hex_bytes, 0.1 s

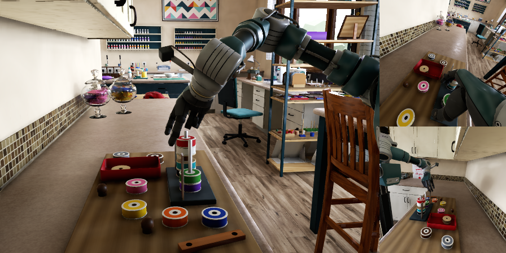R -42 190 749, -40 92 -4, -7 1 100, 69, tips 15 4 124, 24 88 125, 6 89 125, -10 41 63, -21 39 59. Base. Camera 366, 0 22 98, 100 0 0

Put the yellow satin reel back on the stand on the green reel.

8927718A87F88007EF46A800800800800800800800800800800800800800800800800800800
